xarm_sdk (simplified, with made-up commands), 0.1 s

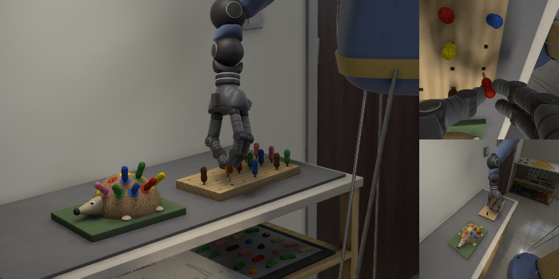R 484 -402 897, -7 37 -93, -87 43 24, 8, tips 0 -15 177, 15 13 178, -15 20 178. Base. Camera 55 1146 1357, 28 -93 -25, -96 -28 -3
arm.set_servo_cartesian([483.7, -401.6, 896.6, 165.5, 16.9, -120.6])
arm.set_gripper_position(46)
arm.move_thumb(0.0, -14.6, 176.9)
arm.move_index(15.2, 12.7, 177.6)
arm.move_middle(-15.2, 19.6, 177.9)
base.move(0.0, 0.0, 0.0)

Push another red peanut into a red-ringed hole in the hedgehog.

arm.set_servo_cartesian([507.8, -377.0, 925.7, 165.3, 14.8, -121.7])
arm.set_gripper_position(0)
arm.move_thumb(0.0, -2.7, 172.0)
arm.move_index(15.2, -0.9, 172.3)
